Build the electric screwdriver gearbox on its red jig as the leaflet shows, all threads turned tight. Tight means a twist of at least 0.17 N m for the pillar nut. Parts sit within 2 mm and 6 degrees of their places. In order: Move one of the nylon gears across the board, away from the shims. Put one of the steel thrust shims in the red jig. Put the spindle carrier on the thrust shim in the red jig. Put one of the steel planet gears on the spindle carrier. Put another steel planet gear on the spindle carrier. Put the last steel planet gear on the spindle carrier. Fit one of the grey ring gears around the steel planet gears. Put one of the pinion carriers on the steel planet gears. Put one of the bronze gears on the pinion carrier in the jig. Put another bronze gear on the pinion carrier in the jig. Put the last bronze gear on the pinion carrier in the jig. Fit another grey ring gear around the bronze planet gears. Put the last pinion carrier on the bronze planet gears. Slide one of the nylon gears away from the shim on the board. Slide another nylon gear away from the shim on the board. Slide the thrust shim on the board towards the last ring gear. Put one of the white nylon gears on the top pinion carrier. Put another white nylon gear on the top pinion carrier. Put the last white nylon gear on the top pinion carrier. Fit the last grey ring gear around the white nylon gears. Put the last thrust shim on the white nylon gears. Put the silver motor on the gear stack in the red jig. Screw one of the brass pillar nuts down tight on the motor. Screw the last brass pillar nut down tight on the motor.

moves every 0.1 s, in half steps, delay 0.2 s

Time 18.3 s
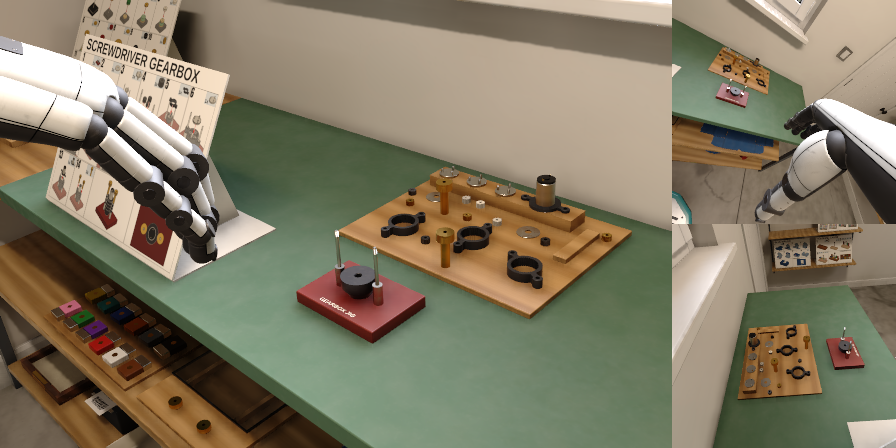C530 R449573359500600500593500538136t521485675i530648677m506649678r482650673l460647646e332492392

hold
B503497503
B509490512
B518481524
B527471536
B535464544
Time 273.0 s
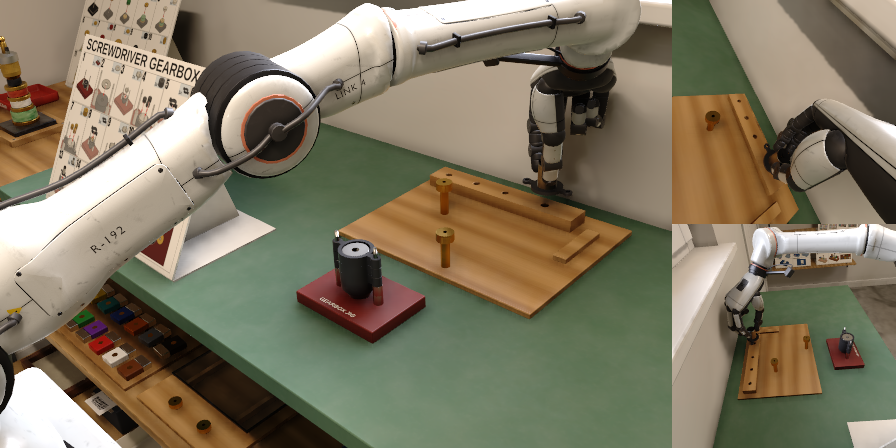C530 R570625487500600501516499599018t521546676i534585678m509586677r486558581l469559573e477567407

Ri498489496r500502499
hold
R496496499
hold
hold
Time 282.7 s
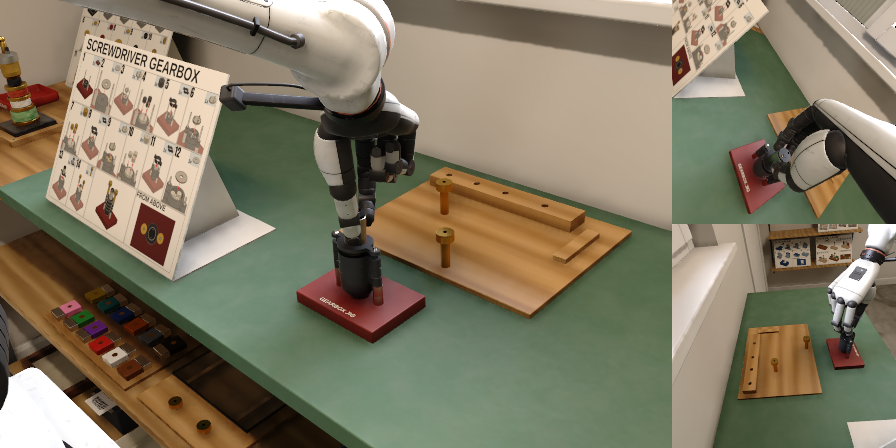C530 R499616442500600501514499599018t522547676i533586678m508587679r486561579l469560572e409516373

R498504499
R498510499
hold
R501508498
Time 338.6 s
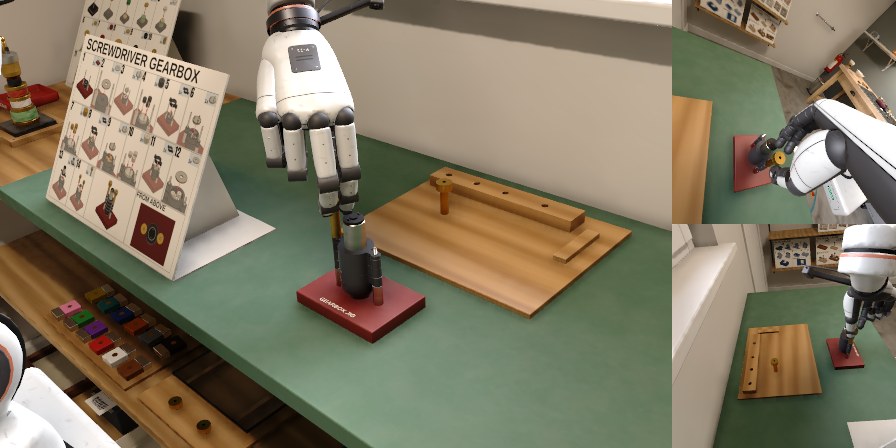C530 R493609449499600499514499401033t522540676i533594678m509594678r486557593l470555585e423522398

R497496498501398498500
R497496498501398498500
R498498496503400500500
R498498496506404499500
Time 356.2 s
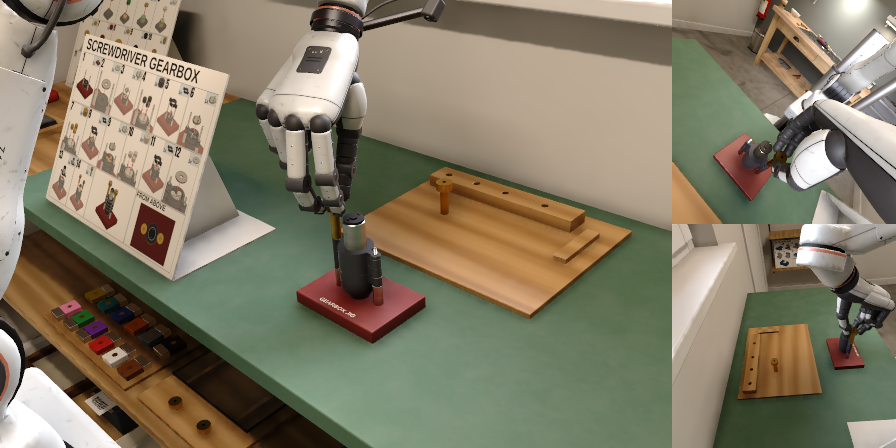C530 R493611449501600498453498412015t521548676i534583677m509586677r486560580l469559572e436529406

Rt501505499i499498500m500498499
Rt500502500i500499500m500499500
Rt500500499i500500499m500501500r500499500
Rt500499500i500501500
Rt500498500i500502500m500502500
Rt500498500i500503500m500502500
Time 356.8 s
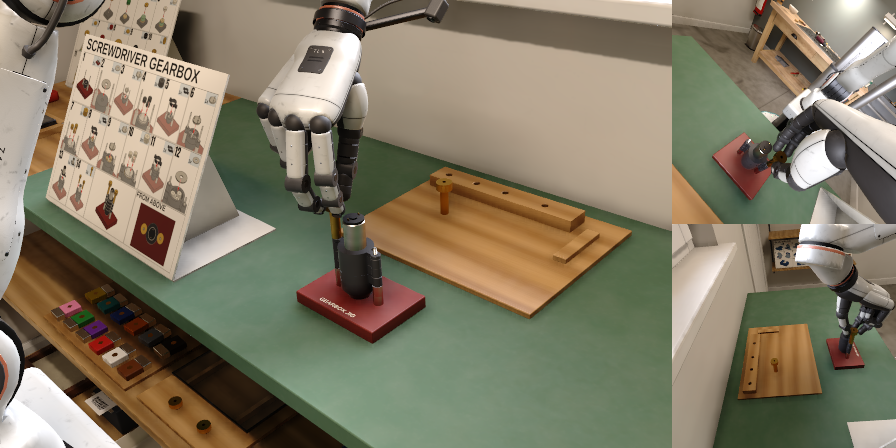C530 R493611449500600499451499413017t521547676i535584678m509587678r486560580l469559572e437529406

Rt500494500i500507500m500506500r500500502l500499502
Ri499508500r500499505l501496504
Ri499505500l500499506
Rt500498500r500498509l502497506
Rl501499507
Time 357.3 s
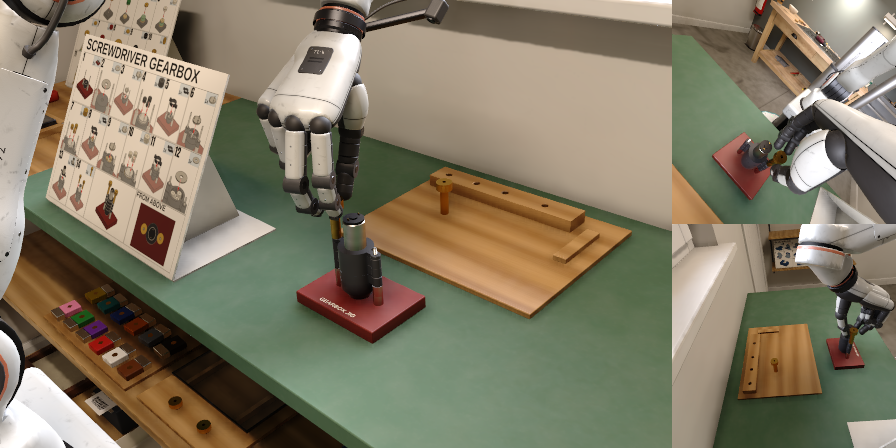C530 R493611449500600499451499413027t521543676i535590678m509592678r486559581l469559573e437529406

R500496497r500499506l501499506
R500492497r500500503
R500490497r500500503
R498490499500494500500
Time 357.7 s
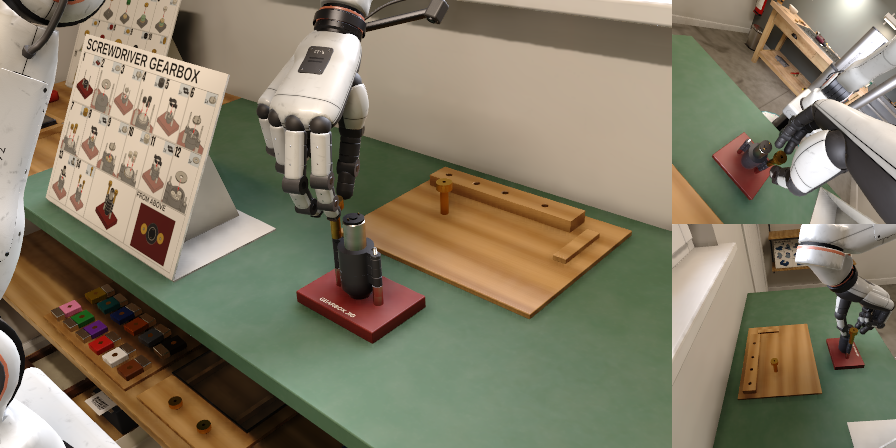C530 R493611449500600499451499413032t521540676i534593678m509594678r486557591l470555583e437529406

R498494499500470500500
R497498498500442500500
R497498498500418500500
R496496499500404500500
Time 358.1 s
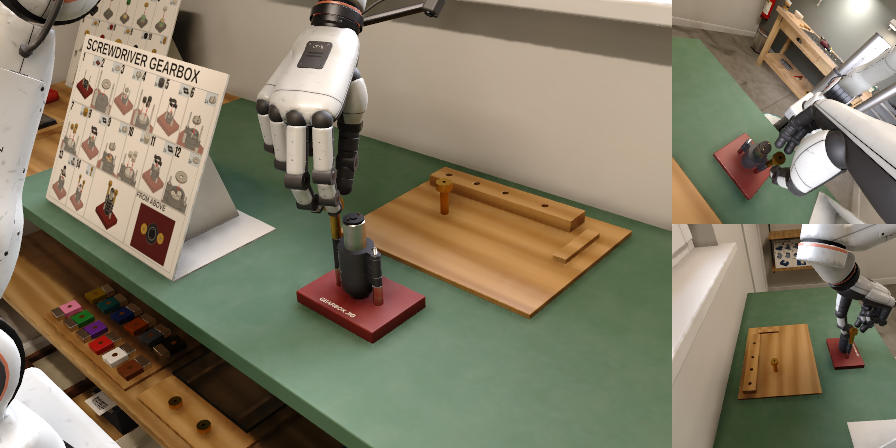C530 R493609449499600499459499409032t521540676i534593678m509594678r486557594l470556584e435528406

R496494499500400500500
R497496498501400498500
R497496498501398498500
R497496498501398498500
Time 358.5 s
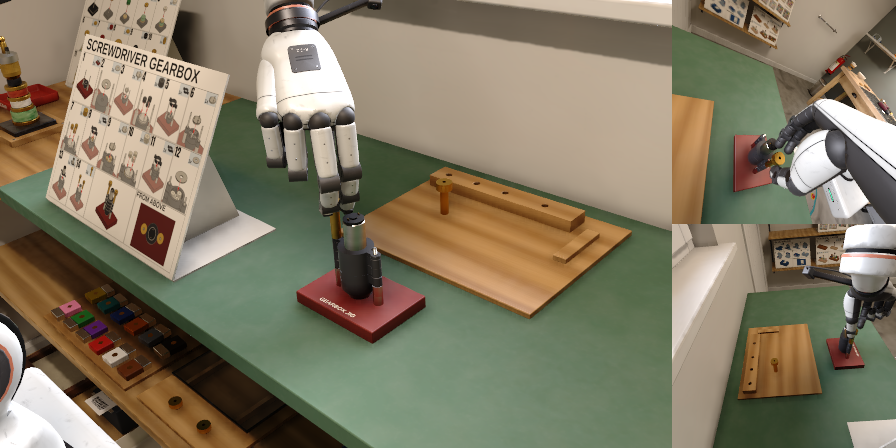C530 R493609449499600499525499403032t521540676i534593678m509594678r486557594l470556584e423522398

R497496498501402498500
R497498498503400500500
R498498496504402498500
R499496494504404498500
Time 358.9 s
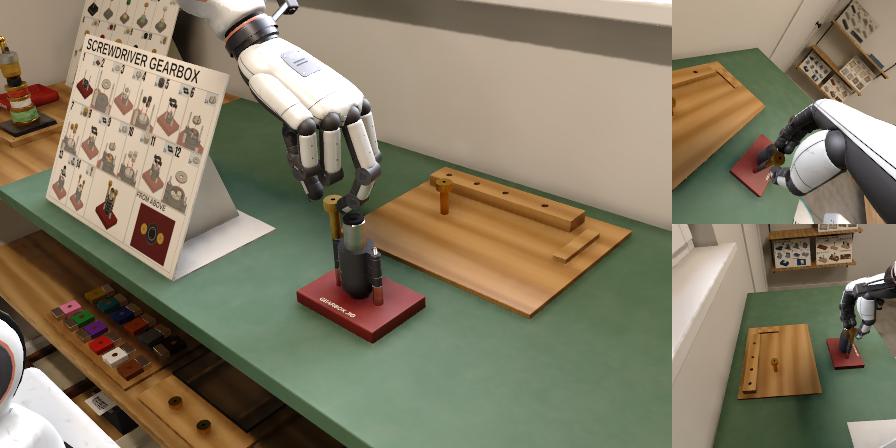C530 R493609449500600498585499448032t521540676i534593678m509594678r486557594l470556584e410516379

R498496496504420498500
R498496496506440499500
R500498497504450501500
R501498496503454500500
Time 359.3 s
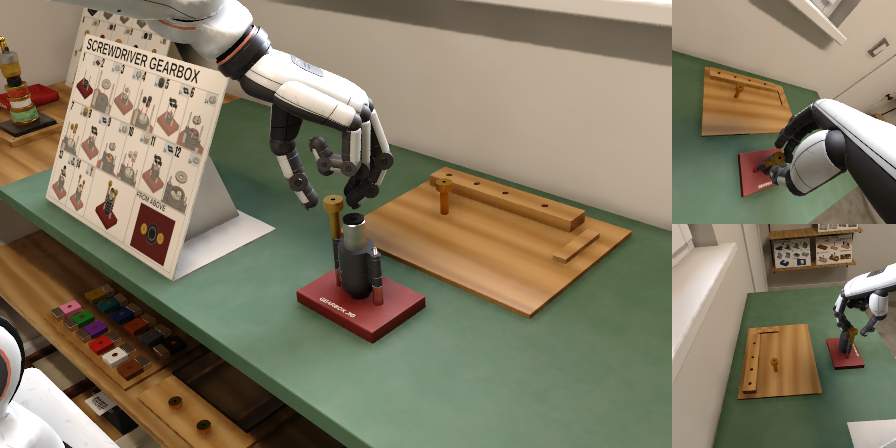C530 R492609449500600498599500514032t521540676i534593678m509594678r486557594l470556584e398516363

R502498497503456500500
R502496497503460500500
R502498497503462500500
R502498497504462501500
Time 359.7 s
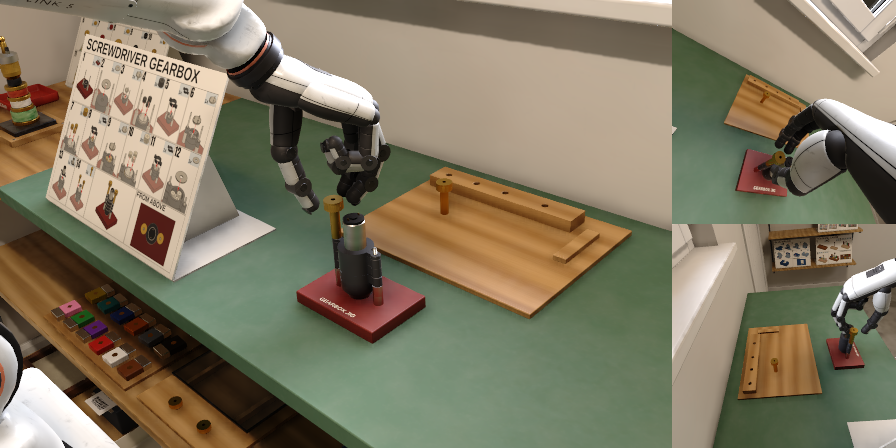C530 R492609448500600499589500545032t521540676i534593678m509594678r486557594l470556584e393517360

R500498497503460502500
R501498498502460501500
R501500498502460501500
R501500498503458502500
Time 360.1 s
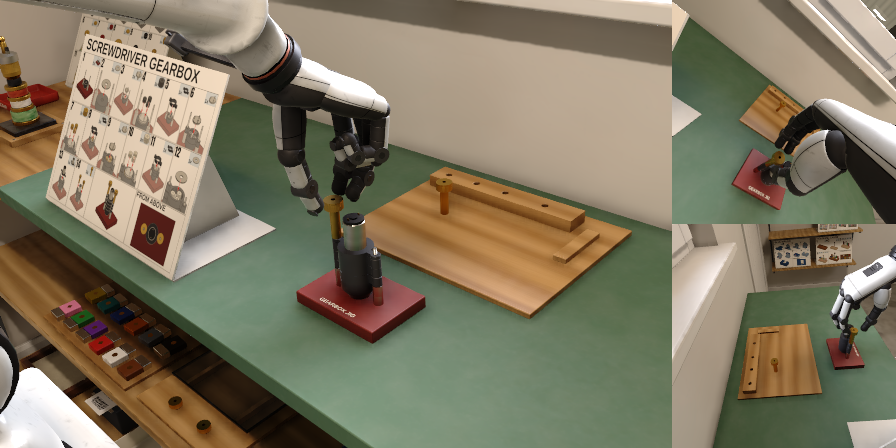C530 R492609448501600500572500569032t521540676i534593678m509594678r486557594l470556584e393517362

R501500498503454502500
R503498500502452501500
R504500498502448501500
R502502497502438501500
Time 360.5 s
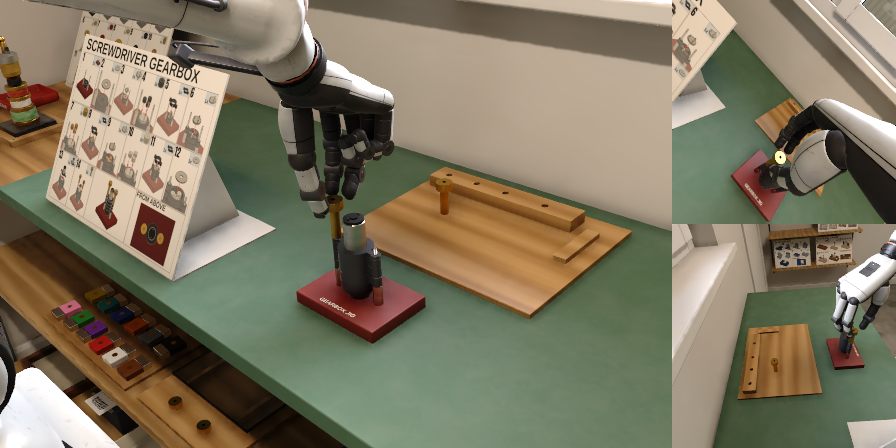C530 R492609448501600500542499591032t521540676i534593678m509594678r486557594l470556584e397516366

R501502498500430503500
R503502500500428503500
R503502500499428504500
R503502500499438504500
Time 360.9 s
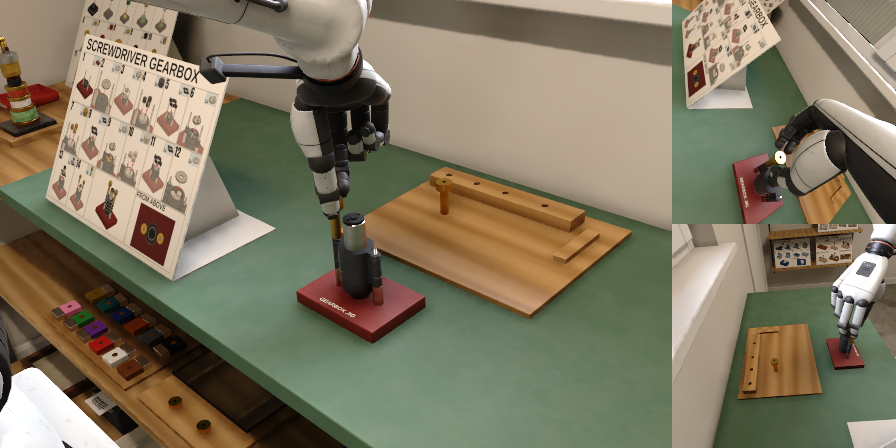C530 R492609448502600501497499600032t521540676i534593678m509594678r486557594l470556584e408516373

R503502500499468504500
hold
hold
hold
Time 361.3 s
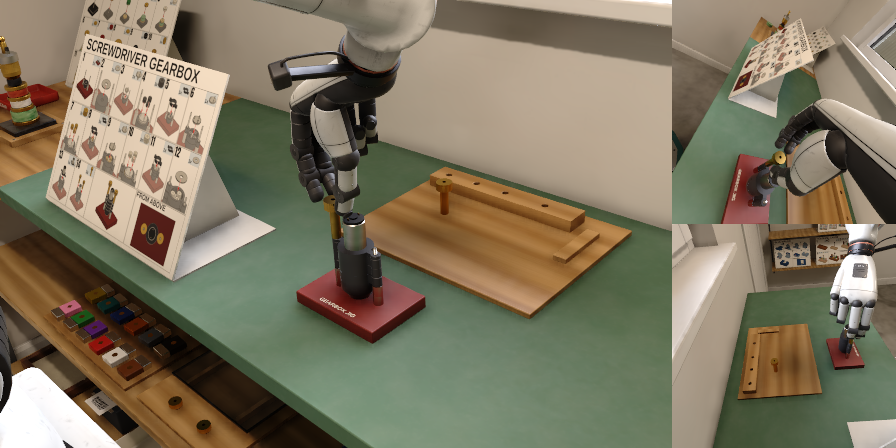C530 R493610448501600501457499590032t521540676i534593678m509594678r486557594l470556584e421518379

R498502499
Rt500502500i500498500m500497500
R498502499t500504500i500496500m500495500
Ri500496500
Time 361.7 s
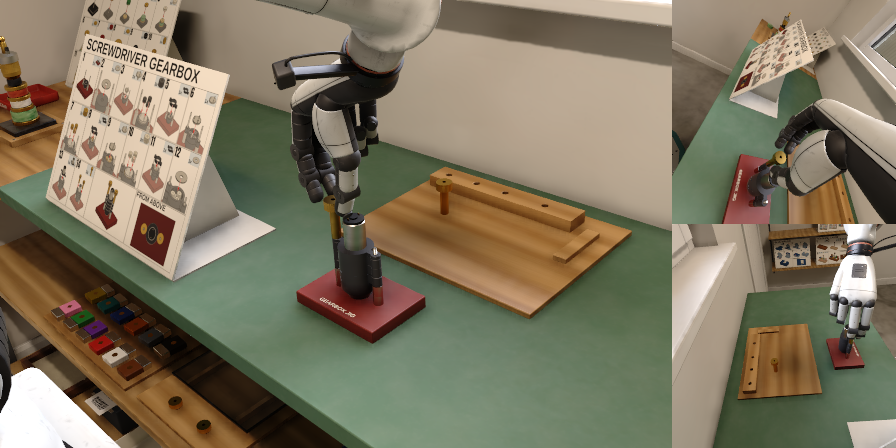C530 R493610448500600501457499590032t521540676i534593678m509594678r486557594l470556584e422518379

Rt500503500i500495500m500495500
Rt500503500i500495500m500495500
Rt500503500i500495500m500495500
Rt500503500i500495500m500501500
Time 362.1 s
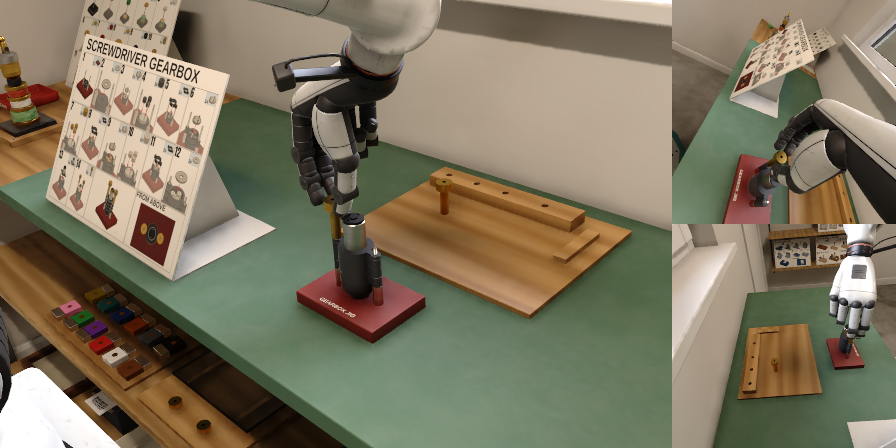C530 R493610448499600501457499591025t521543676i534589678m509589678r486557594l470556584e422518379

Rt500503501i500501500
Rt500499500i500499499m500498499
Rt500503499i499496499m500495499r500500499l500500499
Rt501508497i499493498m499493498r500500496l501500496
Rt501510497i499493498m499493497
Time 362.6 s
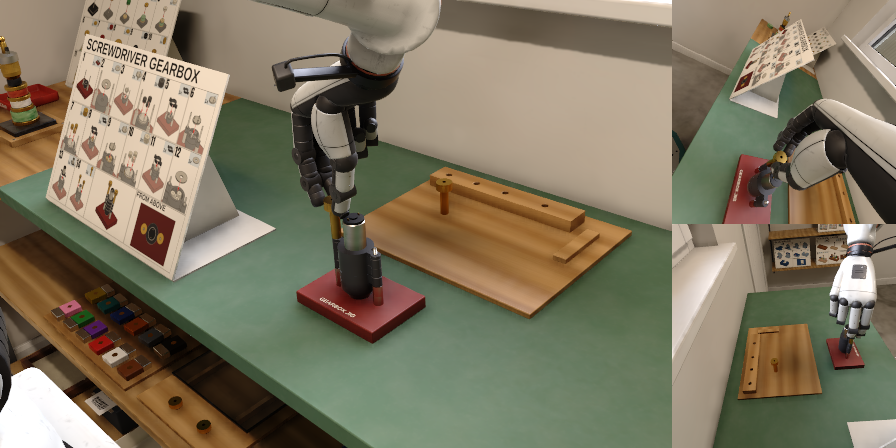C530 R493610448499600501458499591019t521546677i534586678m509587678r486557594l470556584e422518379

R500498497500504500500t501510497m500493497r500500496l501501496
R500498497500530500500r500500496l501501496
R497498498500558500500r500500496
R497498498501572498500r500501496l500501497
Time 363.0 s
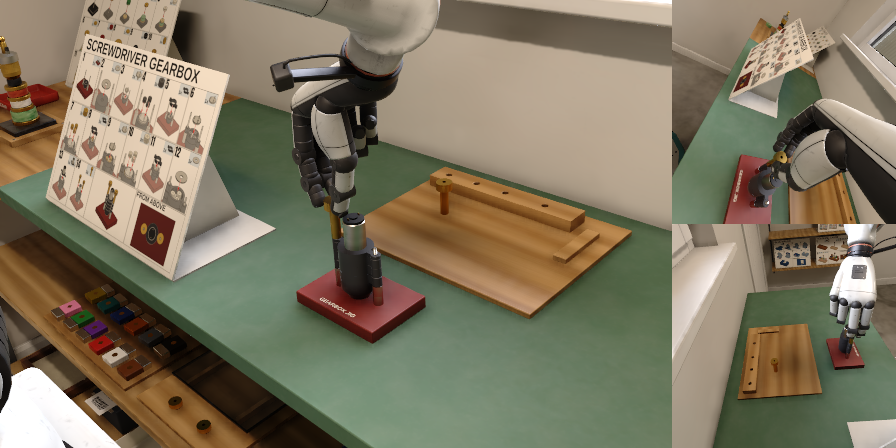C530 R493611448499600500461499592015t521548676i534584678m509585678r486557589l470556579e422518379

R497498498500578497500r499501496l500501497
R497498498500572497500
R497498498501562496500r499501496l500501497
R497498498500556497500
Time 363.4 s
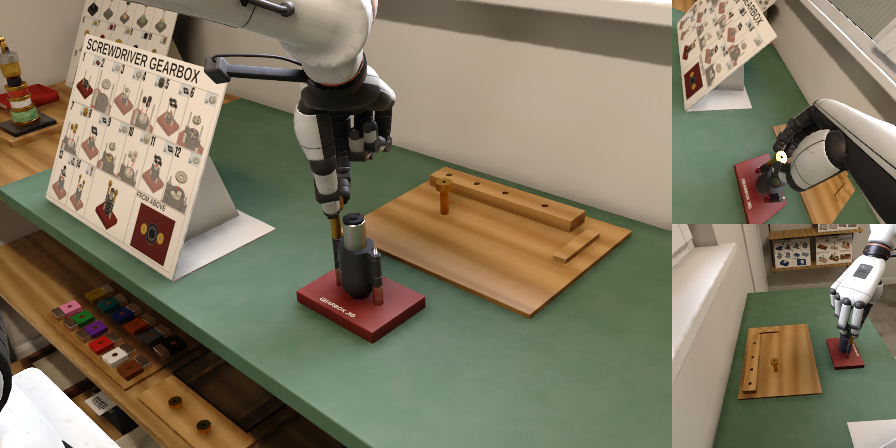C530 R492611448499600500514500599015t521548676i534584678m509586678r486557584l470558575e408516373

R497498498500552497500
R500498497500548497500i498494498r500502499l500501499
R500498497500544497500
R498498499500540497500
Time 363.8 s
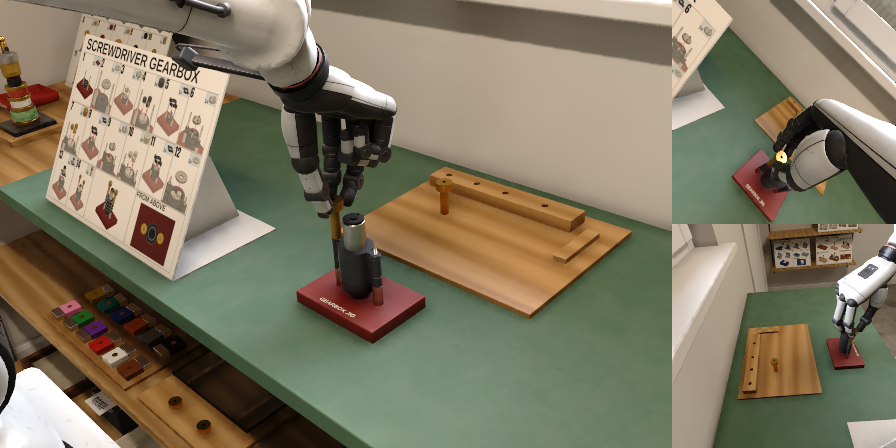C530 R492611448499600501552500585015t521548676i534584678m509586678r486558581l469559573e397516366

R498498499500540497500r500502499
R498498499498540499500
R498498499498540499500
R498500499498540499500
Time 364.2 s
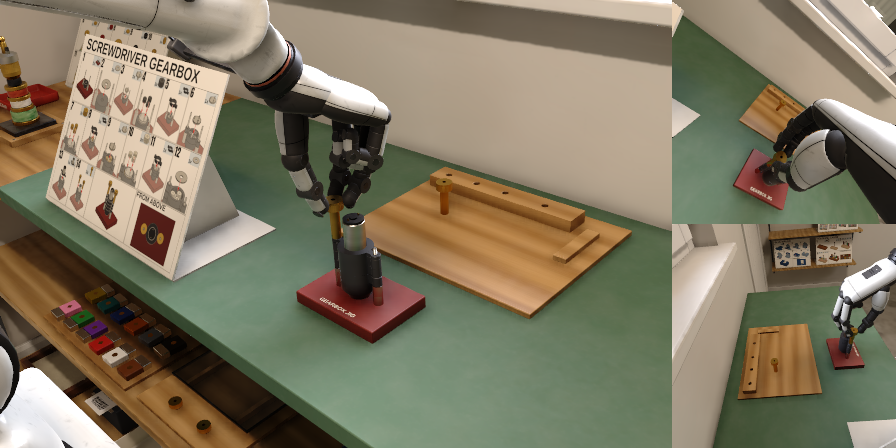C530 R492611448500600501573499568015t521548676i534584678m509586678r486560580l469559572e393517362

R498500499498540499500
R498500499498544499500
R498498499497552500500
R500498500497558500500
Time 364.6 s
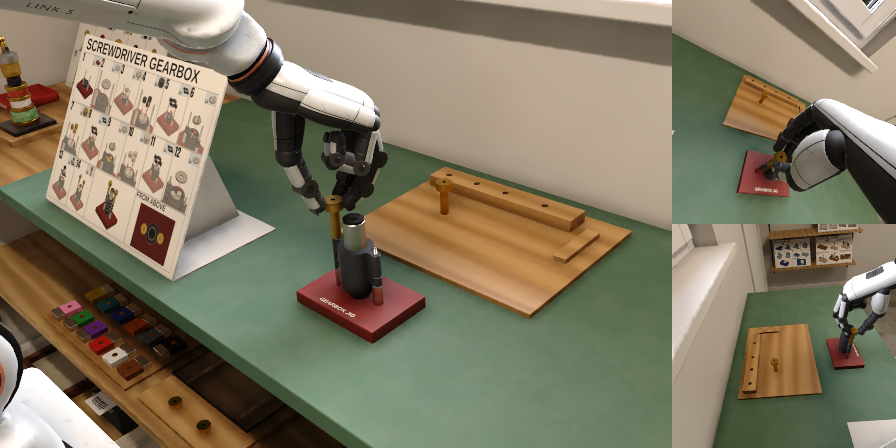C530 R492611449500600501592499539015t521548676i534584678m509586678r486561579l469559572e394517360

R500500500498568499500
R500498500498586499500
R500498500497598500500
R500498500496602502500
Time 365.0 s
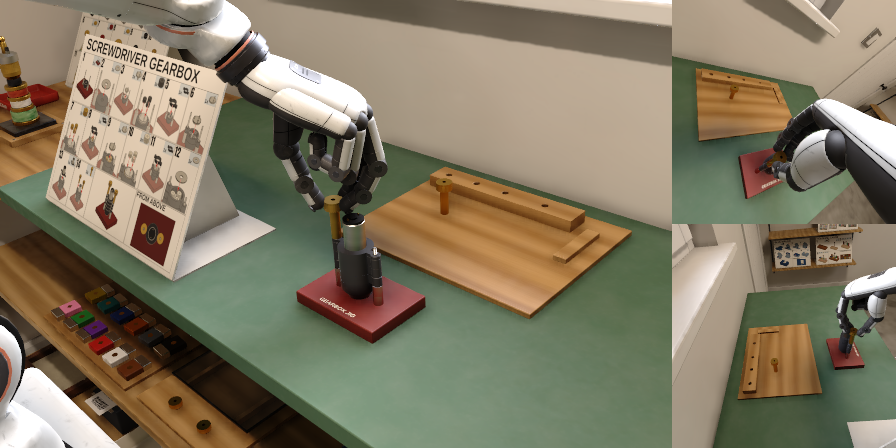C530 R492610449501600501600499493016t521548676i534584678m510586678r486561579l469559572e400516364

R500498500496602502500
R502500501496604502500
R502500501496596502500
R500500500498584503500t505511498m499494498
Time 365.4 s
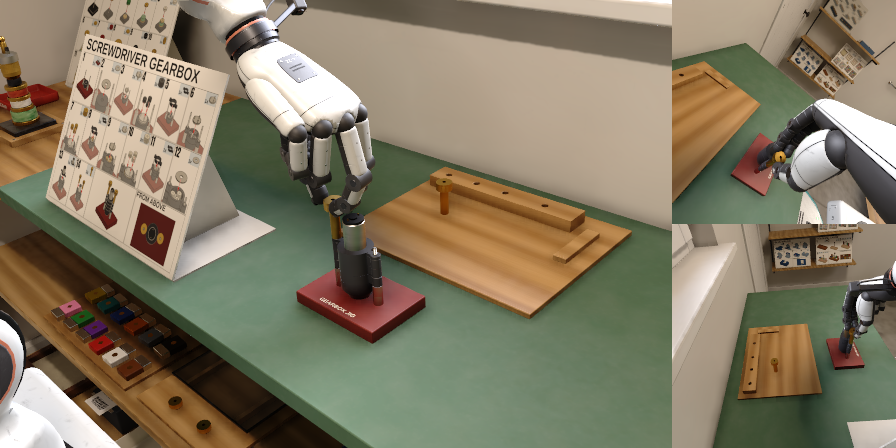C530 R492610449501600501567499425016t519547676i534584678m509585678r486561579l469559572e412517383

R500500500498560503500
R498502499498528503500
hold
R497500498502500501500
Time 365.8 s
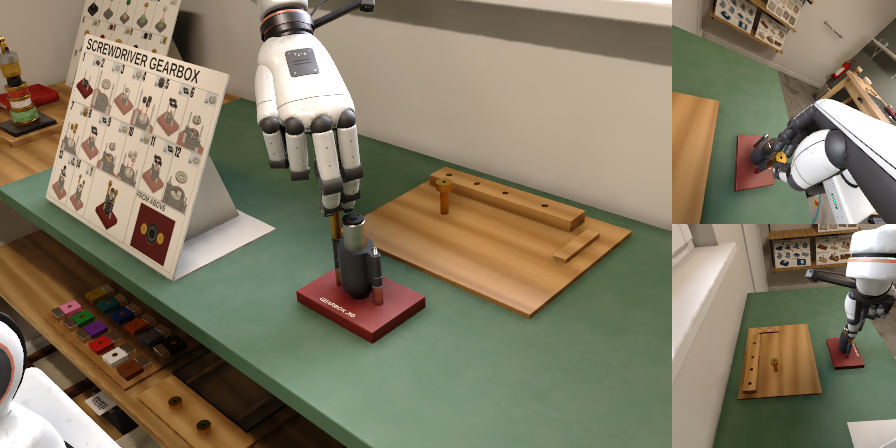C530 R493610449501600499519499402015t519548676i534583678m509586678r486561579l469559572e424522399

hold
hold
Rt503505499i500497500m500496499
Rt499500500i500499500m500500501
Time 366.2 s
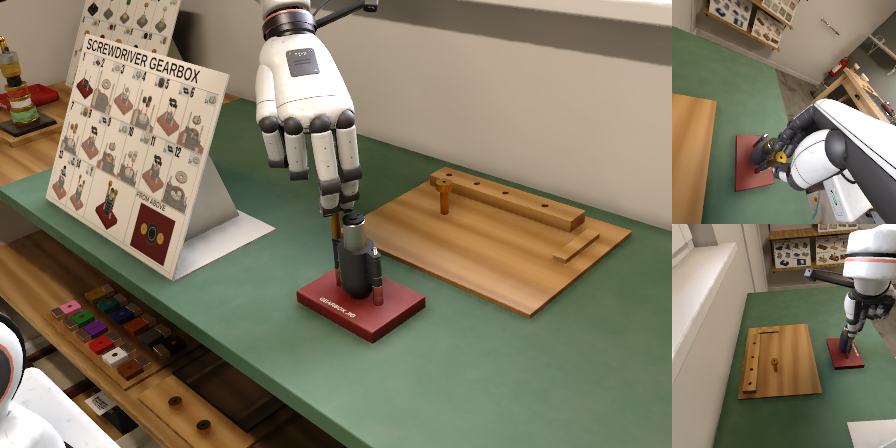C530 R493610449501600499518499402015t520548676i534583678m509586678r486561579l469559572e424522399

Rt500499500i500501500m500501500
Rt500498500i499502500m500502500
Ri499502499m500502499
Rt500497500i500502500m500503500
Rt501494500i500508500m500506500r500497504l501498504
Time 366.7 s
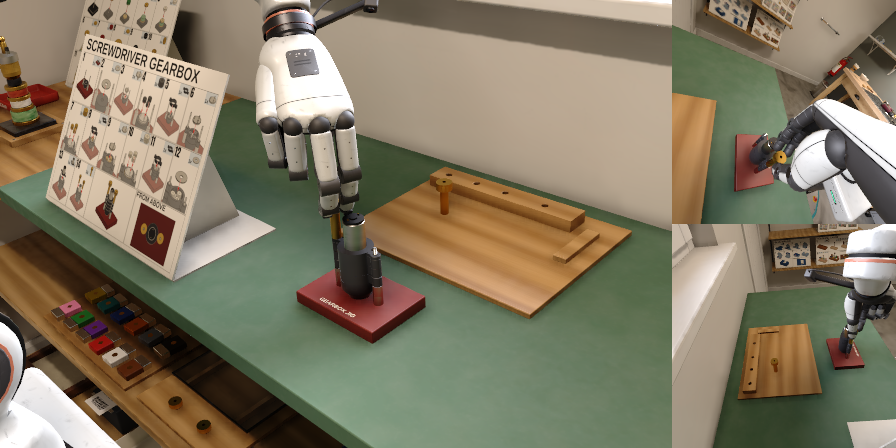C530 R493610449500600499518499402020t519546676i534586678m509588679r486561579l469559572e424522399

Ri500509500m500505500r500495505l500498504
Ri500505500r500499507l501497508
Rt501498500r500499505l500499505
Rt501499500r500500504l500500504
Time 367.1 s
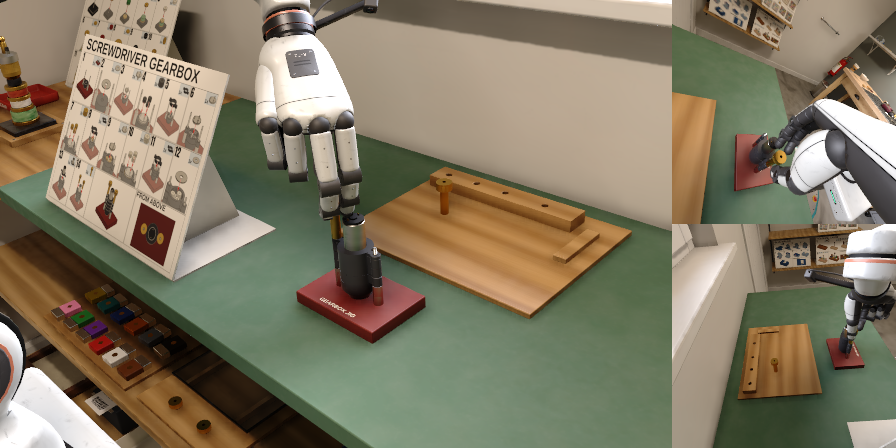C530 R493611449500600499518499402031t520541677i534593678m509593678r486558583l469558575e424522399

R500494497r500500503l501500502
R500492497r500500503l501500502
R500490497r500500503l501500502
R500492497500484500500r500500503l500500502
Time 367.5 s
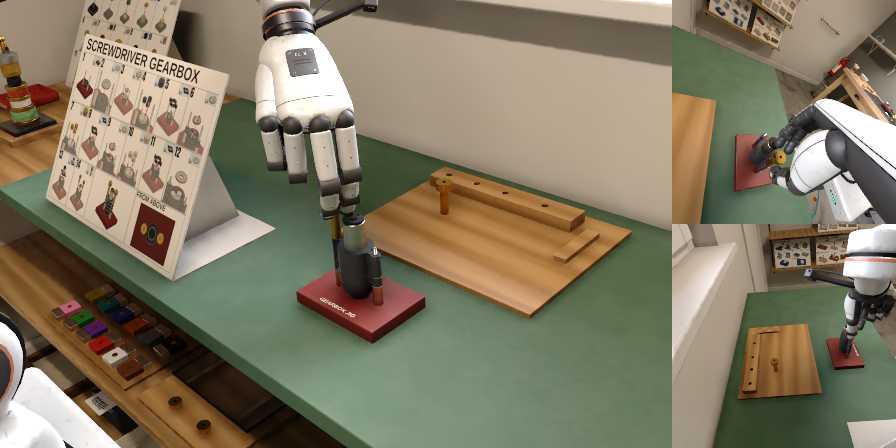C530 R493610449500600499518499402033t521539676i534594678m509594678r486558590l469556581e424522399

R497496498500456500500r500500503
R495498496500430500500l500499501
R495496496500412500500l501499501
R496496495502402501500
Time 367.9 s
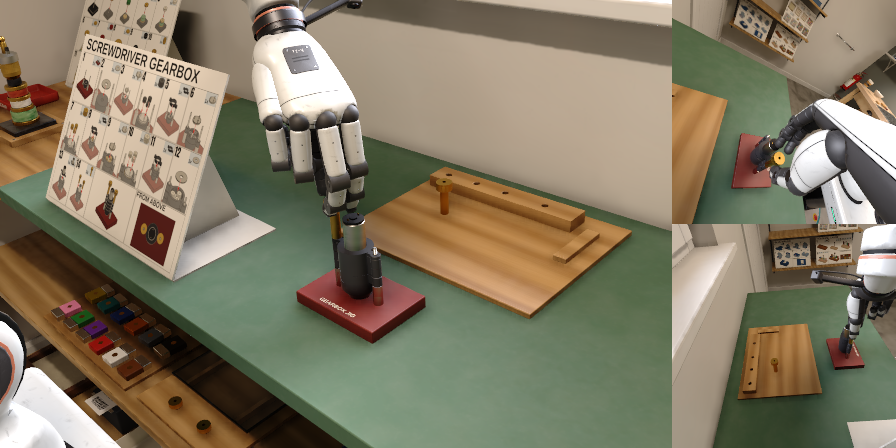C530 R492609449500600499539499408033t521539676i534594678m509594678r486557593l469556584e421521396

R496498495503400500500
R499498494504400498500
R498498496503400500500
R500496497503410500500
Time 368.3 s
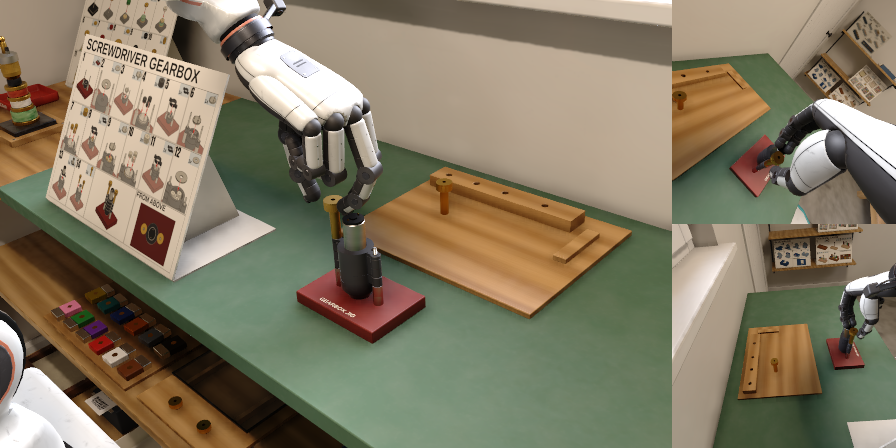C530 R492609449499600499586500449033t521539676i534594678m509594678r486557594l470555585e409516378

R501498496504428498500
R501498496504440498500
R500498497504446498500
R502496497504450498500
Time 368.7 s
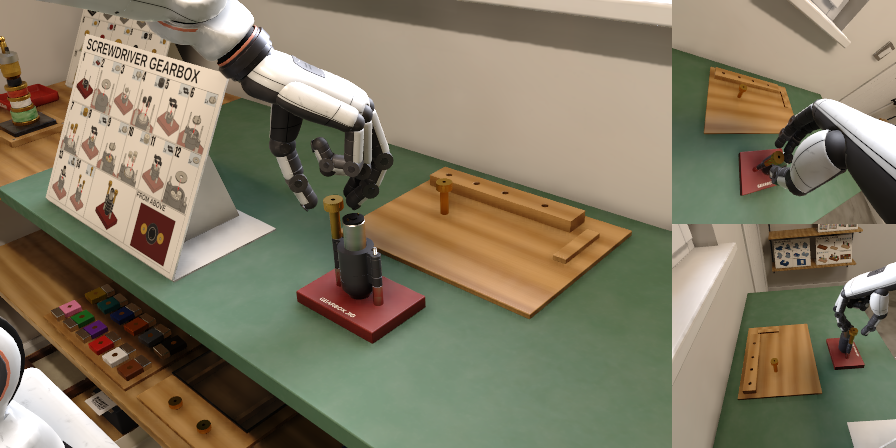C530 R492609448500600499598500518033t521539676i534594678m509594678r486557594l470555585e398516363

R502498497503456500500
R502498497503460500500
R501500498504462501500
R501498498503462502500
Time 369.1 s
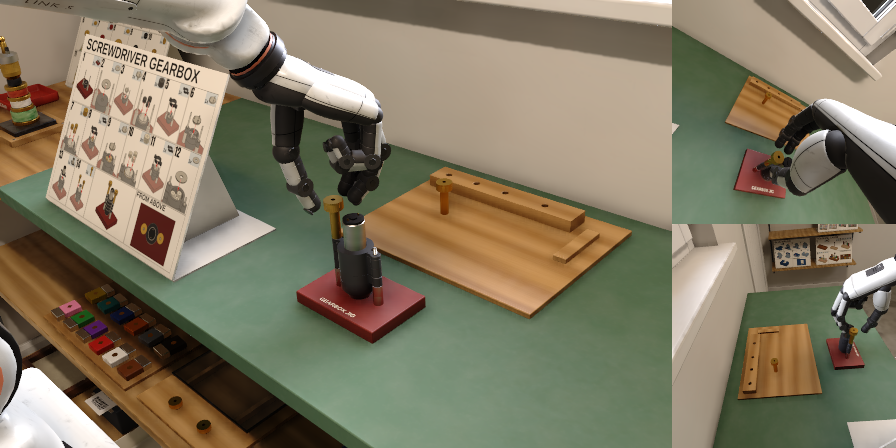C530 R492609448501600499587500549033t521539676i534594678m509594678r486557594l470555585e393517360

R501498498502460501500
R501500498502460501500
R501502498502460501500
R501502498502456501500
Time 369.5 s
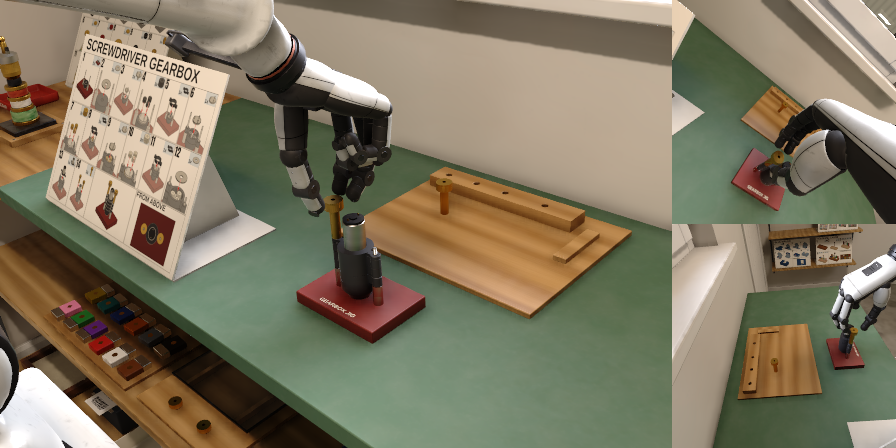C530 R492609448501600500566500575033t521539676i534594678m509594678r486557594l470555585e393517362

R501502498502454501500
R503500500503454502500
R502502501503446502500
R503504500502444501500
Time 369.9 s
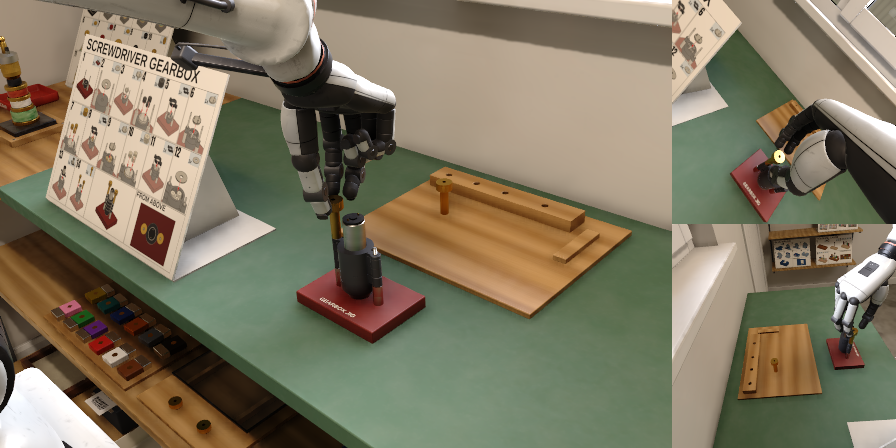C530 R493609448501600500542500591033t521539676i534594678m509594678r486557594l470555585e397516367

R503502500502460501500
hold
hold
hold
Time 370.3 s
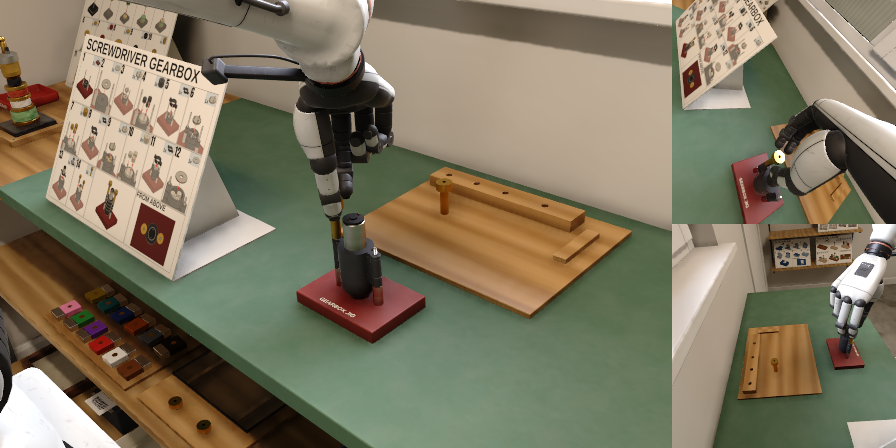C530 R493610448501600501506499600033t521539676i534594678m509594678r486557594l470555585e406516372

R498500499
hold
R498500499
R498500499
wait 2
R500504500
R500510500t500502500i500497500m500496500
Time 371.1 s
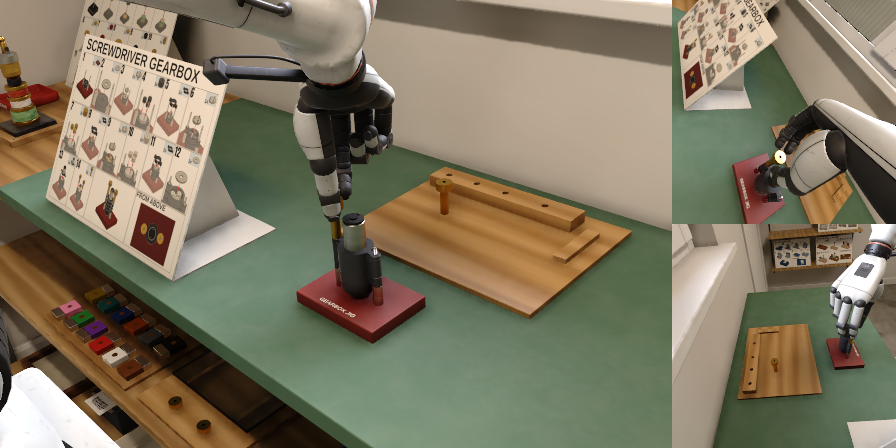C530 R493610448500600501506499600033t521539676i534594678m509594678r486557594l470555585e407516372

Rt500505500i500495500m500494500
R498502499i500495500m500494500
Rt500504500i500495500m500494499
Rt500504500i500495500m500494499
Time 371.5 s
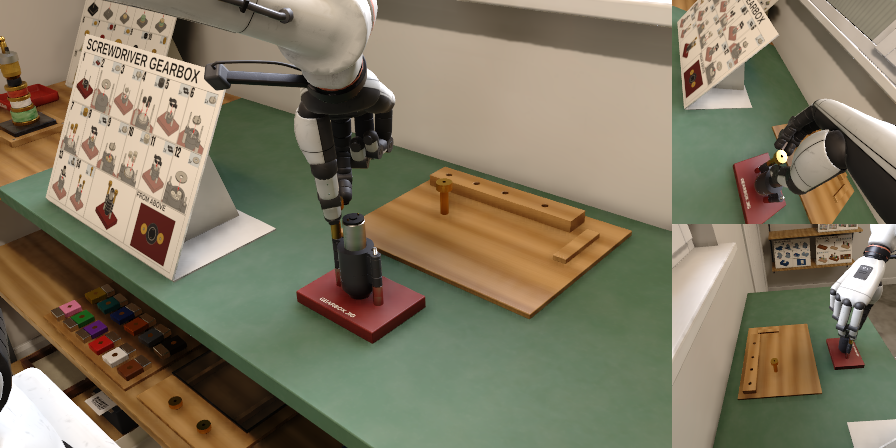C530 R493611448500600501506499600026t521542676i534590678m509589678r486557594l470555585e408516372

Rt500504500i500495500m500498500
Rt500504500i500494500m500500499
Rt500504499i499497499m500497499
Rt501514495i498493497m500491496r500500496l500501497
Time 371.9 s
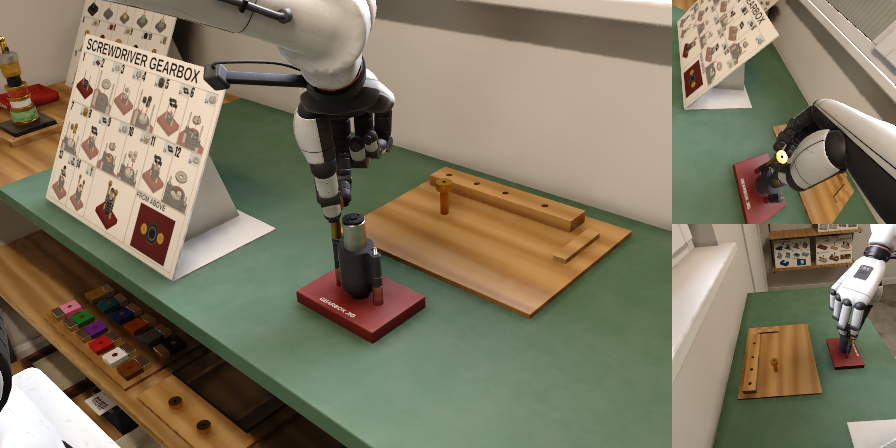C530 R493611448500600501506499600018t521546677i534586678m509586678r486557594l470555585e407516372

Rt502519494i498491496m499489496l501500496
Rr500500496l501501496
Ri498490497m499490496r500500496l501501496
R501498498500504500500r500500496
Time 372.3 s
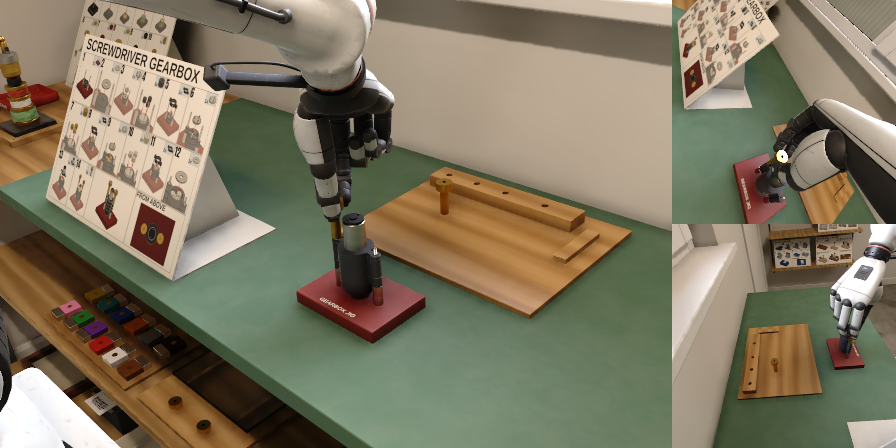C530 R493612448500600501506499600015t522548676i534584678m509584678r486557590l470556581e407516372

R501498498500526500500r499500496l500501497
R500498497500548500500t502519494m500490496r499501496l500501497
R498498499498556499500t502522493i498488496m500489496r500501496l500501497
R500498497498554499500t504525491i498487495m500487494r500501496l500501497
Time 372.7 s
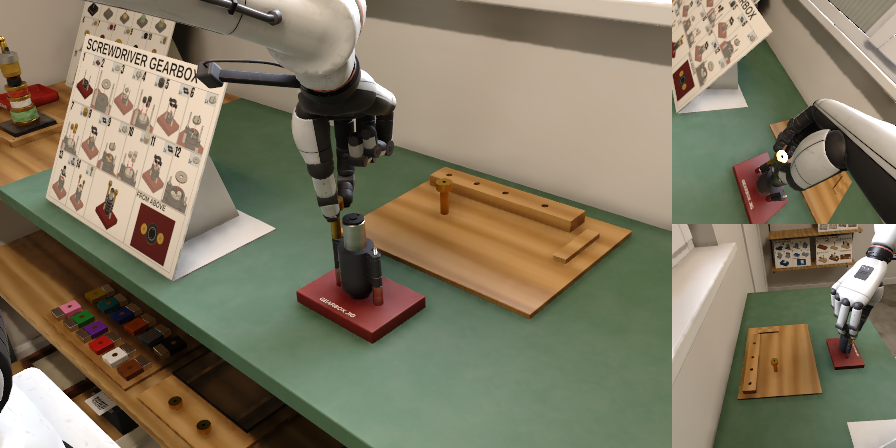C530 R493612448500600501519499598014t521548676i534584678m508584678r486557586l470557577e405516371

R500498497498552499500t504526491m499486494r500501497l500501497
R500498497500546497500i497487495r499502498
R500498497500544497500t505525491r499502498
R500498497500542497500
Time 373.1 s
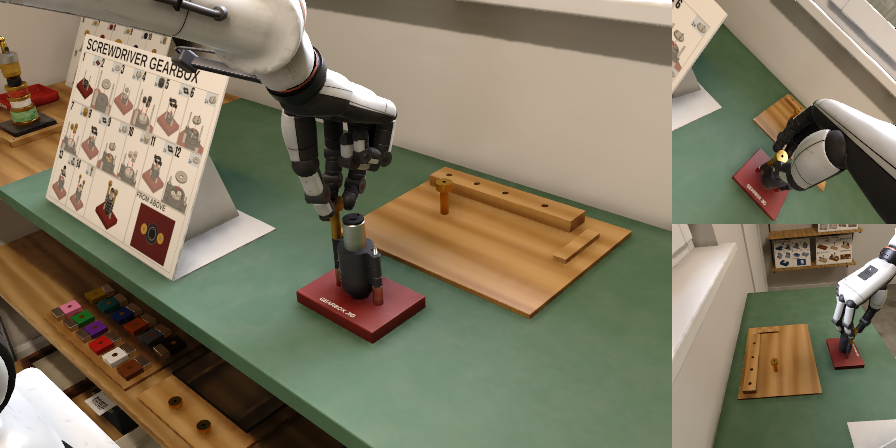C530 R492612448499600501556500583013t520549676i535583678m508584678r486558581l469559573e396516366

R498498499498538499500r500502499
R500498500498536499500
R500498500498532499500
R500498500498522499500
